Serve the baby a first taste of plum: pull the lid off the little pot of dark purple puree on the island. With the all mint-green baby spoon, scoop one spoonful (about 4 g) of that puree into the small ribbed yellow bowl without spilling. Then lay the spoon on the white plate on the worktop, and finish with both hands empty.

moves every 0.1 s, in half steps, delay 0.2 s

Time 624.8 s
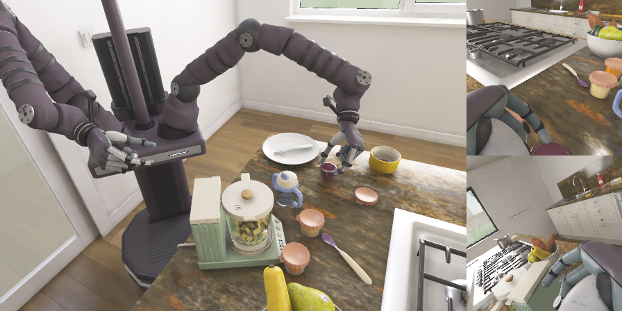C536 R440601394590541512517491402047t515498640i515585641m507535580r491532570l478532563e334529463 L565645425447581473454500589030t515494640i515435641m507463566r491464558l477465552e509559488

L500460478
L499458466
L500458454501498497500
L499462442501496497500
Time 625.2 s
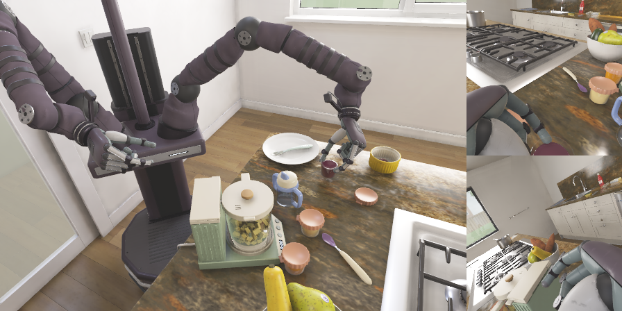C536 R440601394590541512517491402047t515498640i515585641m507535580r491532570l478532563e334529463 L565641423448580472453500588030t515494640i515435641m507463566r491464558l477465552e508558488

L500464428
L498468418500496500500
L497470410500496500500
L492474404498494501500
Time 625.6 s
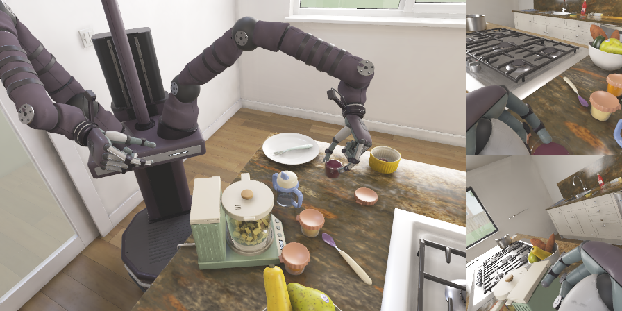C536 R440601394590541512517491402047t515498640i515585641m507535580r491532570l478532563e334529463 L565635415449581472452500588030t515494640i515435641m507463566r491464558l477465552e506558485

L489476398
L487480393499494498500
L485482389499494498500
L482486386499494498500
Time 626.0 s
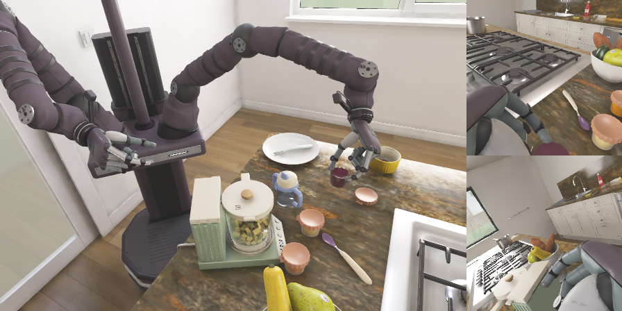C536 R440601394590541512517491402047t515498640i515585641m507535580r491532570l478532563e334529463 L565631399449581470450500586030t515494640i515435641m507463566r491464558l477465552e505561478

L478488388500494500500
L475490389500494500500
L470494389500494500500
L467498392497494499500
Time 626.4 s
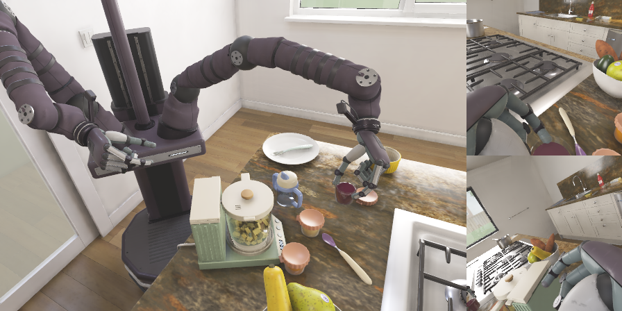C536 R440601394590541512517491402047t515498640i515585641m507535580r491532570l478532563e334529463 L562629381450581469447500585030t515494640i515435641m507463566r491464558l477465552e503568469

L464504396497494499500
L460508402
L459516409500494500500
L457526420
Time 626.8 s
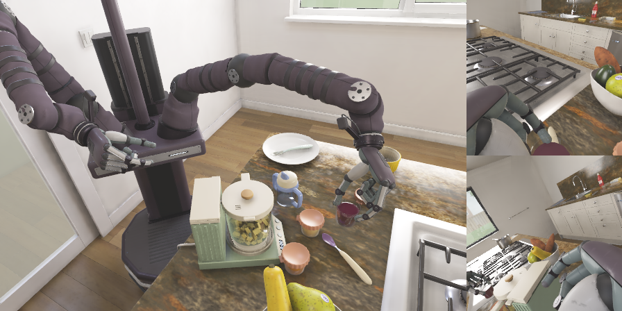C536 R440601394590541512517491402047t515498640i515585641m507535580r491532570l478532563e334529463 L558629363451581468445500583030t515494640i515435641m507463566r491464558l477465552e501578460

L458534431500494500500
L463542448
L469548463
L477552477499496498500
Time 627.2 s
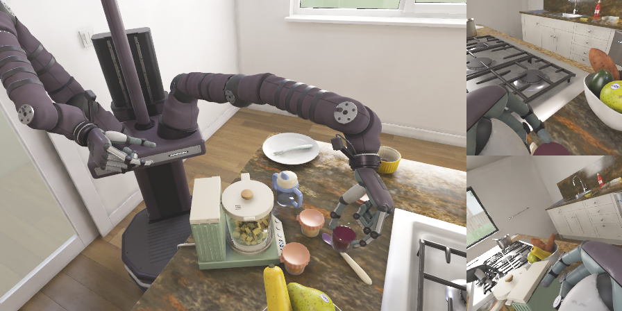C536 R440601394590541512517491402047t515498640i515585641m507535580r491532570l478532563e334529463 L551633349452581467443499582030t515494640i515435641m507463566r491464558l477465552e498590452

L484550487
L489542494
L493532499
L496524502
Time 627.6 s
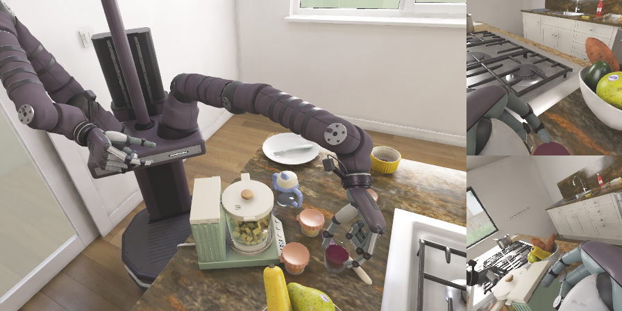C536 R440601394590541512517491402047t515498640i515585641m507535580r491532570l478532563e334529463 L547641344452581466441500581030t515494640i515435641m507463566r491464558l477465552e496593449

L496516502
hold
hold
hold
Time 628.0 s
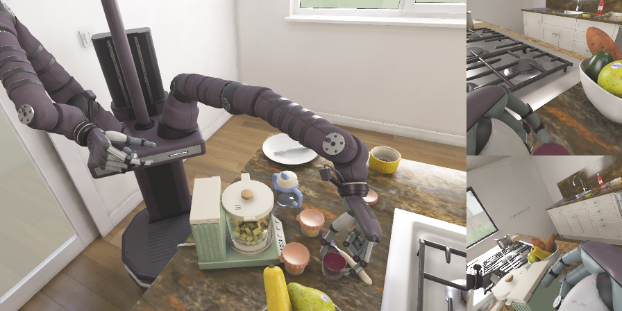C536 R440601394590541512517491402047t515498640i515585641m507535580r491532570l478532563e334529463 L547646343453581466441500581030t515494640i515435641m507463566r491464558l477465552e496593449

Lt501491499i501511497
Lt500501500i500501500
Lt500502500i500498500
Lt500504500i500496500
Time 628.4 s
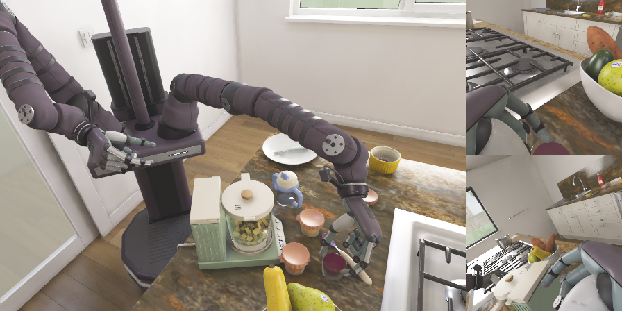C536 R440601394590541512517491402047t515498640i515585641m507535580r491532570l478532563e334529463 L547646343453581465441500581030t515495640i515435641m507463566r491464558l477465552e496593449

Lt500509499i500485499m500501503r500501503l500501503
Lt500516499i500477499m500501507r500502506l501503506
Lt500509499i500483499m500502509r500503508l501503507
Lt500499500m500500508r500501507l501501506
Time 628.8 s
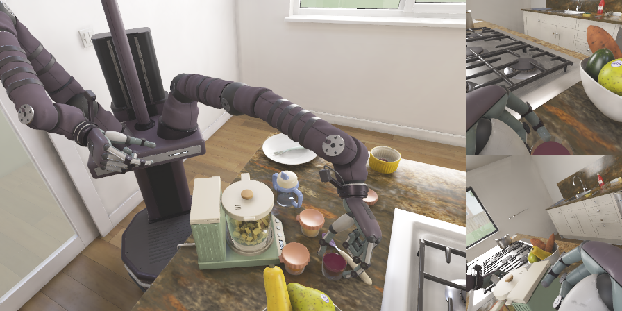C536 R440601394590541512517491402047t515498640i515585641m507535580r491532570l478532563e334529463 L547647343453581465441500581039t515500640i515428641m507463567r491465559l477465552e496594449

Li500499500m500500506r500501505l500501504
Lr500500503l500500503
Lm500500502
Lt500499500r500500501l500500501
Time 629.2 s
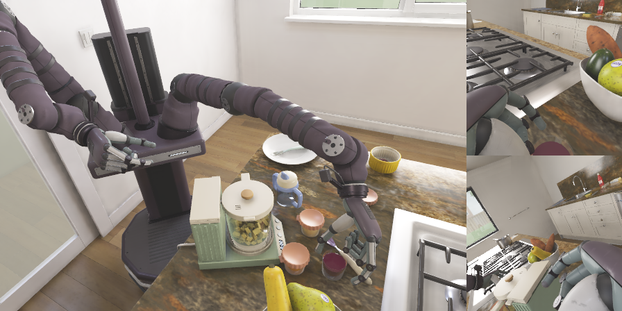C536 R440601394590541512517491402047t515498640i515585641m507535580r491532570l478532563e334529463 L547647343453581465441500581053t515506640i515411640m507465577r491467568l478468561e496594449

hold
hold
hold
hold
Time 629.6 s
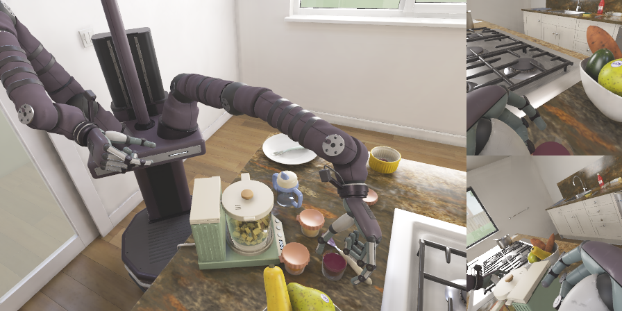C536 R440601394590541512517491402047t515498640i515585641m507535580r491532570l478532563e334529463 L547646343453581465441500581052t515505640i515411641m507465579r491468570l478468563e496594449

hold
hold
L498492505
L499484507
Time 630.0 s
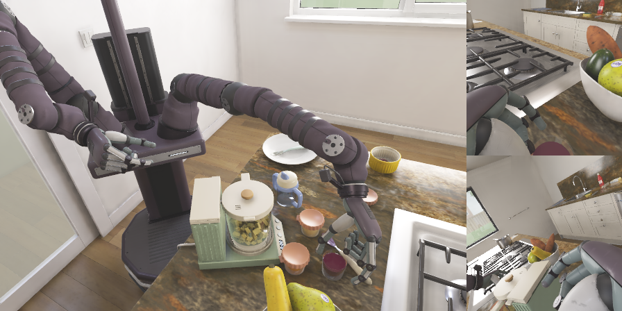C536 R440601394590541512517491402047t515498640i515585641m507535580r491532570l478532563e334529463 L547646343453581465441500581052t515505640i515411641m507465579r491468570l478468563e496593449

L501470508
L502458510
L502448514500498500500e493472505
L501440523500496500500e489450509
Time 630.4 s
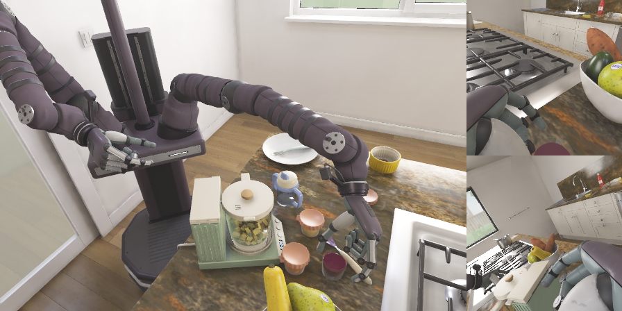C536 R440601394590541512517491402047t515498640i515585641m507535580r491532570l478532563e334529463 L547645344453581465441500581052t515505640i515411641m507465579r491468570l478468563e496592449

L498432536500492500500e479414518
L493422555500488500500e468380533
L489414572500482500500
L486410584500478500500
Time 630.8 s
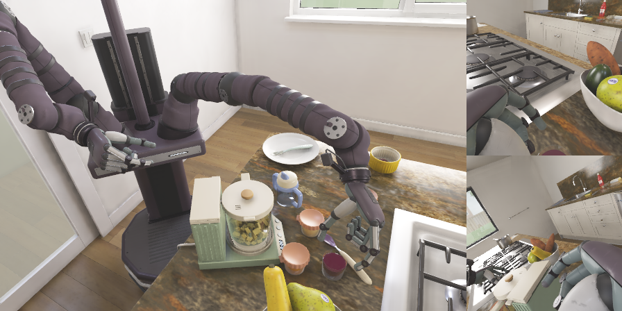C536 R440601394590541512517491402047t515498640i515585641m507535580r491532570l478532563e334529463 L548636346454581464439500579052t515505640i515411641m507465579r491468570l478468563e494584451

L485408587500478500500
L485408587500478500500
L487416582502480499500
L489428570502482499500
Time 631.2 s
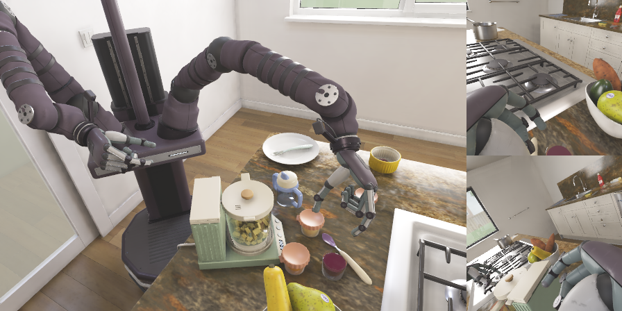C536 R440601394590541512517491402047t515498640i515585641m507535580r491532570l478532563e334529463 L546623358458581459431500572052t515505640i515411641m507465579r491468570l478468563e487561460

L491448551502488499500
L493468529
hold
hold
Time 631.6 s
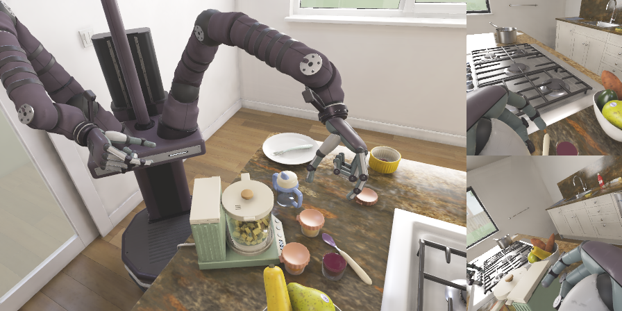C536 R440601394590541512517491402047t515498640i515585641m507535580r491532570l478532563e334529463 L545611369462581455423501564052t515505640i515411641m507465579r491468570l478468563e480547470

hold
hold
L499498503
hold
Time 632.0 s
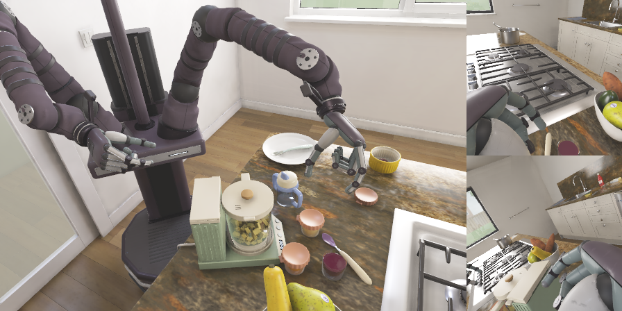C536 R440601394590541512517491402047t515498640i515585641m507535580r491532570l478532563e334529463 L545609371463581455423500564052t515505640i515411641m507465579r491468570l478468563e479545471

hold
hold
hold
hold
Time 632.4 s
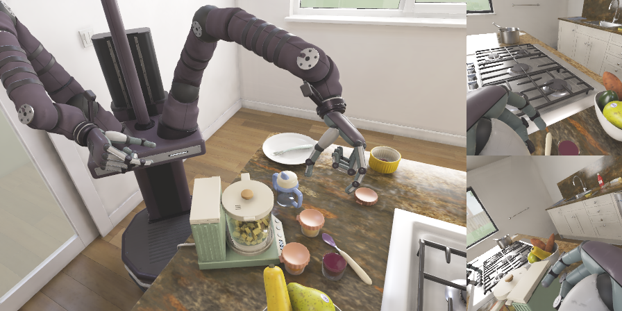C536 R440601394590541512517491402047t515498640i515585641m507535580r491532570l478532563e334529463 L545609371463581455423500564052t515505640i515411641m507465579r491468570l478468563e479545471

hold
hold
hold
hold
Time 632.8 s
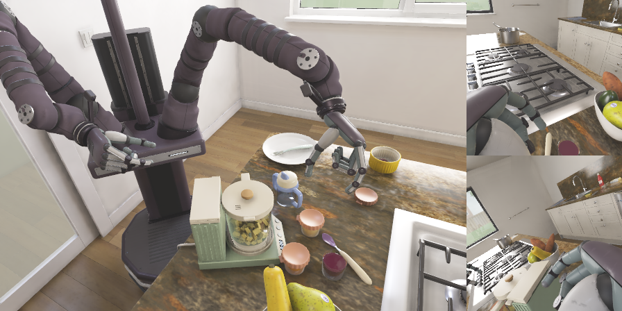C536 R440601394590541512517491402047t515498640i515585641m507535580r491532570l478532563e334529463 L545609371463581455423500564052t515505640i515411641m507465579r491468570l478468563e479545471

hold
hold
hold
hold
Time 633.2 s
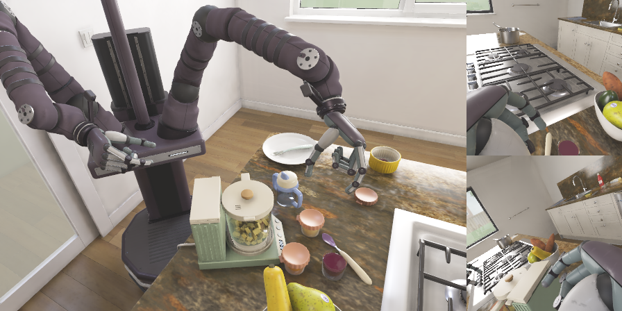C536 R440601394590541512517491402047t515498640i515585641m507535580r491532570l478532563e334529463 L545609371463581455423500564052t515505640i515411641m507465579r491468570l478468563e479545471

hold
hold
hold
hold
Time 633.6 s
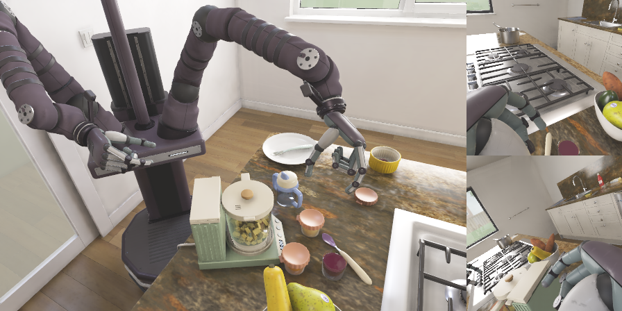C536 R440601394590541512517491402047t515498640i515585641m507535580r491532570l478532563e334529463 L545609371463581455423500564052t515505640i515411641m507465579r491468570l478468563e479545471

done
